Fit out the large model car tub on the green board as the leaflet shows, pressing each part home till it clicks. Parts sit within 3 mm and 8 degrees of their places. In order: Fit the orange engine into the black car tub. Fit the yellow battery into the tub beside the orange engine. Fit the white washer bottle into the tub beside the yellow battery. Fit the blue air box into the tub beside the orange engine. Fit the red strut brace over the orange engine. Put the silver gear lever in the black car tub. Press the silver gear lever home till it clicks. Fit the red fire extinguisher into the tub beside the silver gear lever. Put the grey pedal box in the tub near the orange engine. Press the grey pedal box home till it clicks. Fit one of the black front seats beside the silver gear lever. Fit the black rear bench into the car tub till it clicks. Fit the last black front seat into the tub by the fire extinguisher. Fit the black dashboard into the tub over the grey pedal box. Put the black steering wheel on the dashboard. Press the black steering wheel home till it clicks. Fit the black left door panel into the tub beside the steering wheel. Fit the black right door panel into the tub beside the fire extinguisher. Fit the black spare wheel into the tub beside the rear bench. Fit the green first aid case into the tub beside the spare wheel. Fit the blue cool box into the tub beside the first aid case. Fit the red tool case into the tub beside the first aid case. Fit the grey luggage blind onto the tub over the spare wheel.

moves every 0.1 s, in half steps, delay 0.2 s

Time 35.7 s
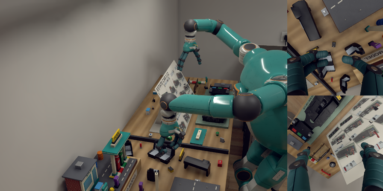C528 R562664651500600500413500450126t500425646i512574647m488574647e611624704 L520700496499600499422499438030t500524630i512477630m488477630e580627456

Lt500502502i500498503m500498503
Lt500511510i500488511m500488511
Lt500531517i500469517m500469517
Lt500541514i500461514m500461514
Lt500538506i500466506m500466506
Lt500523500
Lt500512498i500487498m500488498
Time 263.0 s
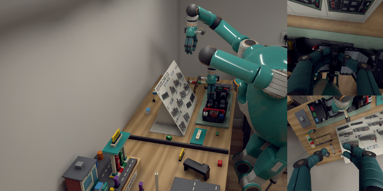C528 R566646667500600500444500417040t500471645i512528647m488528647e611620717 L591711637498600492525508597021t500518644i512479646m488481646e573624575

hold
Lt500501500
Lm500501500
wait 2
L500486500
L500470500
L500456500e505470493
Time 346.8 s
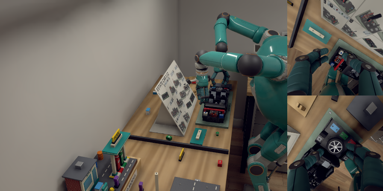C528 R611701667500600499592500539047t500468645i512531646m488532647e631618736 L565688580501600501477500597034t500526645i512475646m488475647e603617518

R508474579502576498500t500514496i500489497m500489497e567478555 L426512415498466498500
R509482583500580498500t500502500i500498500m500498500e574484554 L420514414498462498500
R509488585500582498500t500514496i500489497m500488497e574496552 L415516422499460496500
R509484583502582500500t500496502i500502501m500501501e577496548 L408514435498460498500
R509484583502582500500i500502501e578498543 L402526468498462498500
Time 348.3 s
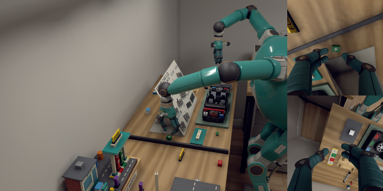C528 R618687724500600499504499400032t500475645i512524646m488524646e682616762 L524716556506600501426503567034t500526645i512475646m488475647e586629533

hold
hold
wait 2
L498516500t500499500m500501500
L496530499500498498500
L496534501
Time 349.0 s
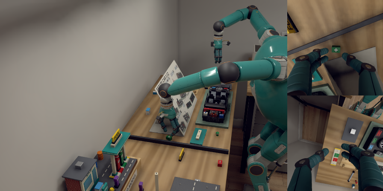C528 R619686725500600500501500400032t500475645i512524646m488524646e682616762 L524716556505600501426503567034t500526645i512475646m488475647e585630533

L498526502
L500518500
L500510500
hold
hold
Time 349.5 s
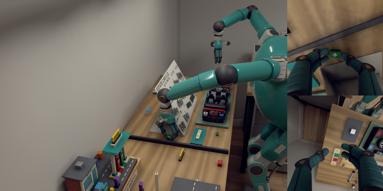C528 R619686725500600500501500400032t500475645i512524646m488524646e682616762 L523723556506600501426504567033t500525645i512475646m488476647e583633535

Lt500496500i500503500m500505500
Lt500495500i500504500
Lt500495500m500505500
Lt500495500i500504500m500505500
Lt500499500i500504501m500501500
hold
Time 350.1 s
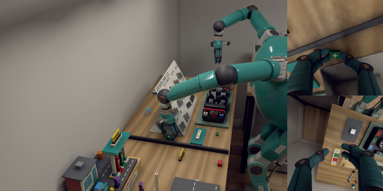C528 R619686725500600500501500400032t500475645i512524646m488524646e682616762 L523724556506600501426504567025t500521646i512479646m488480647e583633535

Lt500494498i500503499m500505498
Lt500487495i500507497m500510496
Lt500482493i500511495m500514495
hold
hold
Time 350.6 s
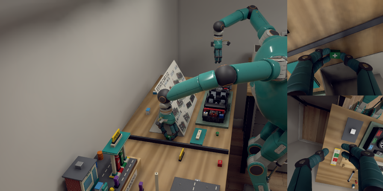C528 R618686725500600500501500400032t500475645i512524646m488524646e682616762 L523724556506600501426504567021t500519645i512481646m488481646e583633535

hold
L500486500
L500468498
L505446497
L514434490500498500500
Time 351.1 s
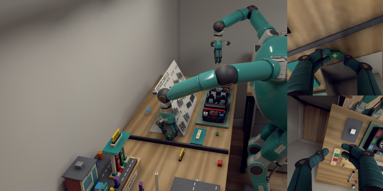C528 R618686725500600500501500400032t500475645i512524646m488524646e682616762 L523720556506600501426504567021t500519645i512481646m488481646e584632534

L534432470
L560440448500496500500
R500500500 L586460438500492500500
L603480448500492500500
L604486497500490500500
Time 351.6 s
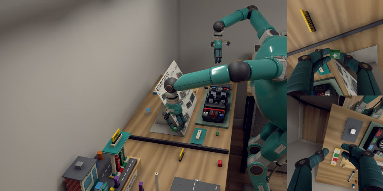C528 R618686725500600500501500400032t500475645i512524646m488524646e682616762 L536705546505600502423503564021t500519645i512481646m488481646e598624519

L599486550500490498500
L586488589498490498500
L570488606500492498500
L559490614500492498500e473482524
L554490616500492498500
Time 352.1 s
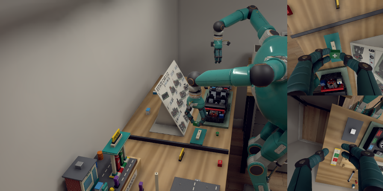C528 R618686725500600500501500400032t500475645i512524646m488524646e682616762 L560701560505600502418503557021t500519645i512481646m488481646e610623510

L552488615500492500500
L552492615500492498500
L550492617500492498500
L550490615500492500500e438472582
L552490615502492500500e443470591
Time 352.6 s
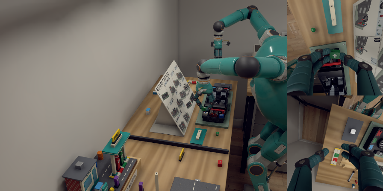C528 R618686725500600500501500400032t500475645i512524646m488524646e682616762 L575699591505600501414503551021t500519645i512481646m488481646e597617524

L552490615502492498500e447470600
L552492615500492498500e452472609
L550490615500492500500e460476619
L550490615502492500500e472478621
L550490617502494500500
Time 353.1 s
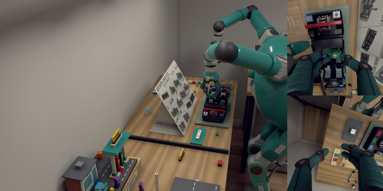C528 R618687725500600500501500400032t500475645i512524646m488524646e682616762 L590696623505600502411503545021t500519645i512481646m488481646e583609553

L550490615500494500500
L550490615500492500500
L550490615502492500500
L550494615502492498500e521496618
L547506608502494500500
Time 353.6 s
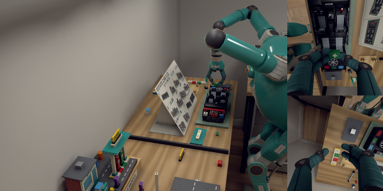C528 R618686725500600500501500400032t500475645i512524646m488524646e682616762 L604693655504600502408503538021t500519645i512481646m488481646e582606588

L543522597502494500500
L529544566
L514556533
L504548511
L502532502
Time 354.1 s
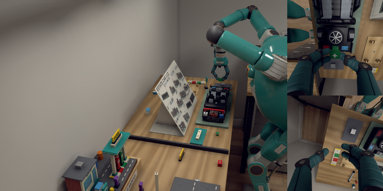C528 R618686725500600500501500400032t500475645i512524646m488524646e682616762 L614701676504600502406503534021t500519645i512481646m488481646e588611611

L500518500
L500512500
hold
hold
hold
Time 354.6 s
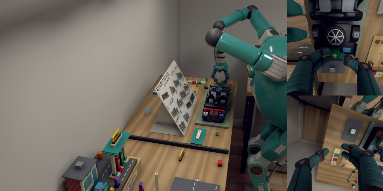C528 R618686725500600500501500400032t500475645i512524646m488524646e682616762 L614706677504600503406503534021t500519645i512481646m488481646e587614613

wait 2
L500512500500498500500i500512496m500512496
L500522500500498498500
L500524500
L498518500
L500510500
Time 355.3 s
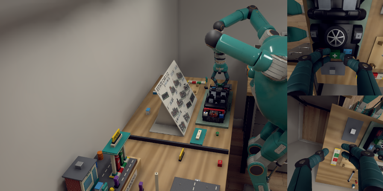C528 R618686725500600500501500400032t500475645i512524646m488524646e682616762 L614710677505600503406504534021t500519645i512481646m488481646e587616614

L500506500
hold
hold
hold
hold
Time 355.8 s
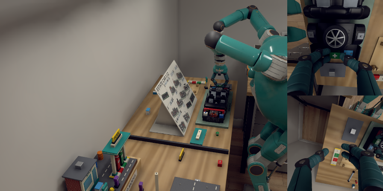C528 R618686725500600500501500400032t500475645i512524646m488524646e682616762 L614712677505600503406504534021t500519645i512481646m488481646e587617614

hold
L498504500
L498508500
L500510498
L500510498
L498512498
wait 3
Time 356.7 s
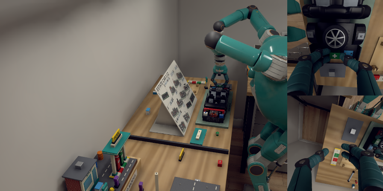C528 R619686725500600500501500400032t500475645i512524646m488524646e682616762 L614712677505600504406504534020t500518645i512481646m488481646e586618614

hold
L500506498
L500500498
L500498498
L500496498
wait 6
Lt500489496i500510496m500509497
Lt500496499i500503499m500503499
Lt500501500i500499500m500499500
Lt500502500i500498500m500498500
Lt500503500i500497500m500497500
Lt500503500i500497500m500497500
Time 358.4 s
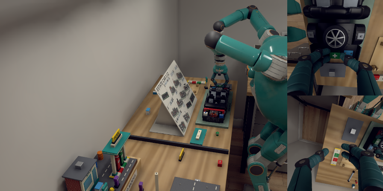C528 R618686725500600500501500400032t500475645i512524646m488524646e682616762 L614712677505600503406504534024t500521645i512479646m488479647e587617614

Li500497500
Lm500498500
Lt500502500i500499500
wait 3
R500482500 L500480500
R500460500 L498460498
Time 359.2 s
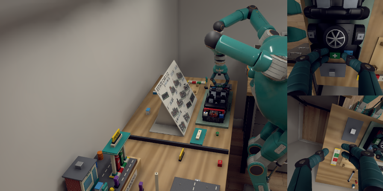C528 R618686725500600500501500400032t500475645i512524646m488524646e682616762 L614711676505600503406504534032t500525646i512476646m488476647e587617614

R500438500 L491446480500496500500
R500426500 L481444458498490500500
R500430500 L467456425498482500500
R500444500 L453472398498478502500e487460402
R498460500 L448482385496474501500
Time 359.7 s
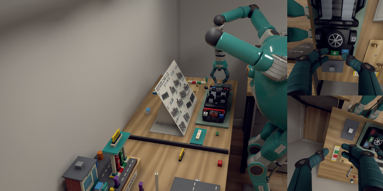C528 R619672725500600500501500400032t500475645i512524646m488524646e684613761 L611699670505600503404504529032t500525646i512476646m488476647e585609602

R498472498 L448482383496474501500
R500486500 L448484381496474501500
L446482381498472502500
L446480381498472502500
L446480382496474501500e533498374
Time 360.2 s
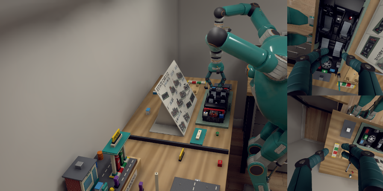C528 R618664725500600499501499400032t500475645i512524646m488524646e684612761 L596694638503600502400503504032t500525646i512476646m488476647e583603568

Re500496498 L446482384496474501500
L448482385498474502500
L449482387497476504500
L454484396496476501500
L462486418498480502500
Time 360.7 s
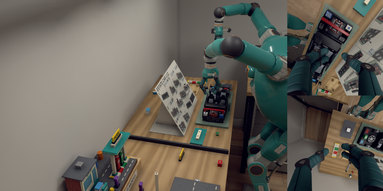C528 R618664725500600499501499400032t500475645i512524646m488524646e684611761 L581689606501600502402502479032t500525646i512476646m488476647e594607534

L472490442498486502500
L482494462498492502500
L488498475498494502500
L494498487
hold
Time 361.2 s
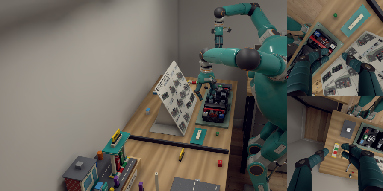C528 R618664725500600499501499400032t500475645i512524646m488524646e684611761 L573686589500600500406500466032t500525646i512476646m488476647e602612521

hold
hold
B501501504
B504505514
L498502500 B509510527
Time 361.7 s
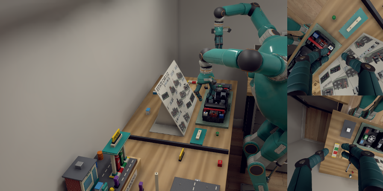C528 R618664725500600500501500400032t500475645i512524646m488524646e684611760 L573686587500600500406500465032t500525646i512476646m488476647e603612521

B513514541
B516518554
B519522563
B521525569
B522526572
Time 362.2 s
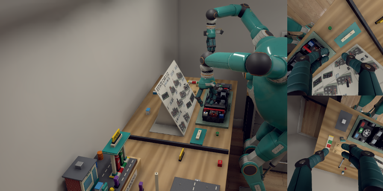C528 R597664709500600499515499401032t500475645i512524646m488524646e652611752 L572686566500600500412500452032t500525646i512476646m488476647e612612502

B521525572
B520524568
B518522562
B516518553
B513514542
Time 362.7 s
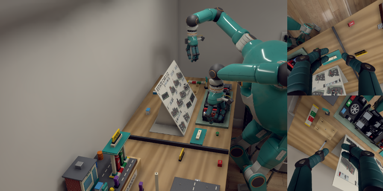C528 R563664672501600500541500409032t500475645i512524646m488524646e606611728 L577686527500600500428500430032t500525646i512476646m488476647e633612477

B509510528
B504505513
hold
hold
hold
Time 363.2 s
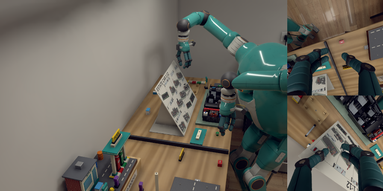C528 R552664653501600500551500414032t500475645i512524646m488524646e592611717 L582687511500600500437500423032t500525646i512476646m488476647e641612469

hold
hold
hold
hold
hold
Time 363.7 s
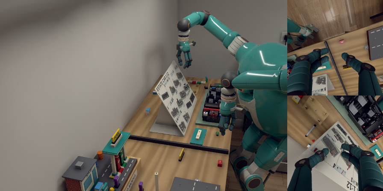C528 R553664654500600500551500414032t500475645i512524646m488524646e592611717 L582687512500600500437500423032t500525646i512476646m488476647e641612469

hold
hold
R500482500
R498460502
R490442508500504500500
R476432518500510500500
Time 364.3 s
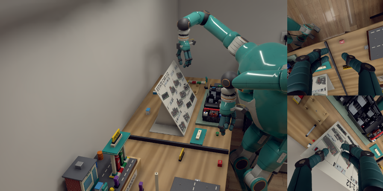C528 R553660654500600500551499414032t500475645i512524646m488524646e592611717 L582686512500600500437500423032t500525646i512476646m488476647e641612469

R448444537500524500500
R420466559500536500500
R406496572502540500500
R403518576502542500500e484502489
R403536574502542502500
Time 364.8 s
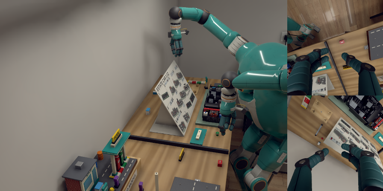C528 R537648666501600499529499404032t500475645i512524646m488524646e590610715 L582686512500600500437500423032t500525646i512476646m488476647e641612469

R406548570502540502500
R415570564500536502500
R427588556500532502500
R446604541502524502500
R462618530502518502500e480530496
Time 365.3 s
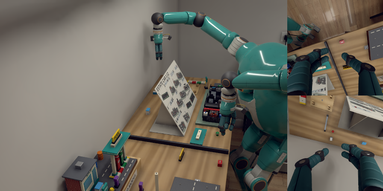C528 R513664685500600499493499400032t500475645i512524646m488524646e583614712 L582686512500600500437500423032t500525646i512476646m488476647e641612469

R476624518502510502500e482528497
R488624510500506502500e486534501
R497622504e486536501
R500616500e484536499
R500596498e485530495
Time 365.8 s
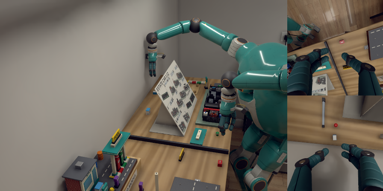C528 R507697689500600499483499401032t500475645i512524646m488524646e578623711 L582686512500600500437500423032t500525646i512476646m488476647e641612469

R500574500
R502550500
R502530500
R500516498
R500510500
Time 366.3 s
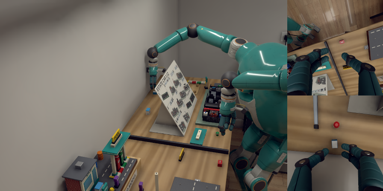C528 R507715689499600499484499401032t500475645i512524646m488524646e575629710 L582686512500600500437500423032t500525646i512476646m488476647e641612469

hold
hold
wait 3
R502516500
R506532501500498498500
R506534501
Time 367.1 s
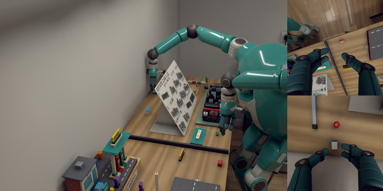C528 R508717689499600499484499401032t500475645i512524646m488524646e574630710 L582686512500600500437500423032t500525646i512476646m488476647e641612469

R502526502
R500518502
R500510500
hold
hold
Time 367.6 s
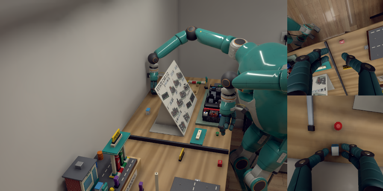C528 R508724690500600499484499401032t500475645i512524646m488524646e573633709 L582686512500600500437500423032t500525646i512476646m488476647e641612469

Rt500504500i500496500m500497500
Rm500496500
Rt500504500i500496500m500496500
Rt500504500i500496500m500496500
Rt500504500i500496500m500496500
Rt500504500i500496500m500496500
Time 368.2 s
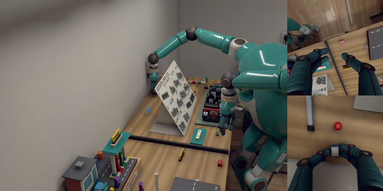C528 R508724690500600499484499401023t500479645i512520646m488520646e573633709 L582686512500600500437500423032t500525646i512476646m488476647e641612469

Rt500504500i500496500m500496500
Rt500504500i500496500m500496500
Rt500499500i500501500m500496500
Rt500503499i500498499m500498499
Rt500510496i500493497m500494497
Rt500516493i500488496m500490496
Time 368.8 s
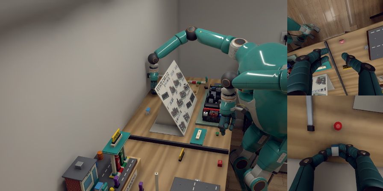C528 R508724690500600499484499401017t500482646i512516647m488515647e573633709 L582686512500600500437500423032t500525646i512476646m488476647e641612469

Rt500516493m500489496
Ri500488496
hold
hold
R500486500
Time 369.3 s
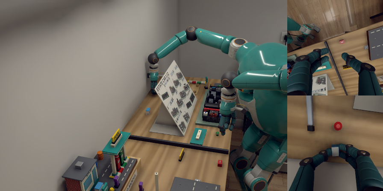C528 R508724690500600499484499401013t500485645i512515646m488515646e573633709 L582686512500600500437500423032t500525646i512476646m488476647e641612469

R500468500
R500448498e509472504
R503432496
R507410493
R512394490
R517384485
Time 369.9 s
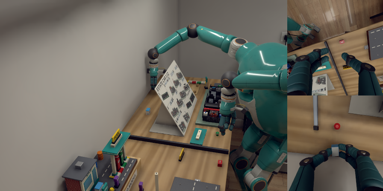C528 R509711689500600499484499401013t500485645i512515646m488515646e577626711 L582686512500600500437500423032t500525646i512476646m488476647e641612469

R522380482e525460509
R522380482e524460504
R522382480e520466502
R522388482e514472499
R519396483e509472494
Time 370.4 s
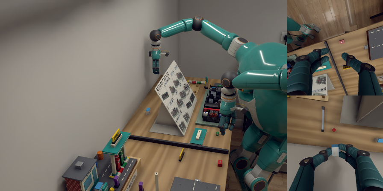C528 R514679685500600499484499401013t500485645i512515646m488515646e584616714 L582687512500600500437500423032t500525646i512476646m488476647e641612469

R517420487
R512444490
R505462493
R503476494
R502488498500502500500
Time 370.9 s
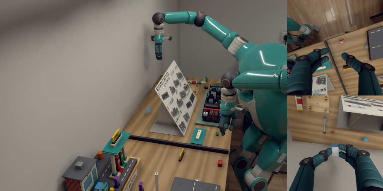C528 R519656681500600499485499401013t500485645i512515646m488515646e585611712 L582686512500600500437500423032t500525646i512476646m488476647e641612469

hold
R500500500
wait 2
B500502498
B499505494
B498508490
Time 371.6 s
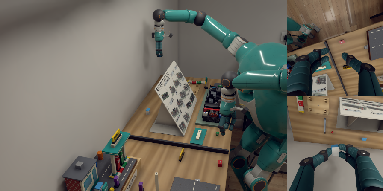C528 R519654680500600499484499401013t500485645i512515646m488515646e586611712 L582686512500600500437500423032t500525646i512476646m488476647e641612469

B497512486
B497515482
B497518478
B496521475
B496524472
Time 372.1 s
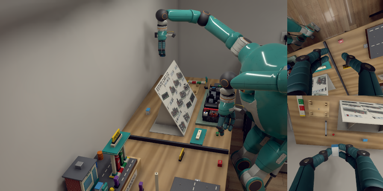C528 R526654682500600499479499402013t500485645i512515646m488515646e595611710 L580686510500600500433500426032t500525646i512476646m488476647e636612464

B495527469
B495530465
B494532463
B494533461
B494535459
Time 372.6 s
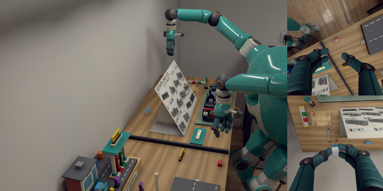C528 R541654684500600499467499406013t500485645i512515646m488515646e614611703 L575686507500600500424500434032t500525646i512476646m488476647e624612454

B494536457
B494538455
B494539455
B494539454
B494539454
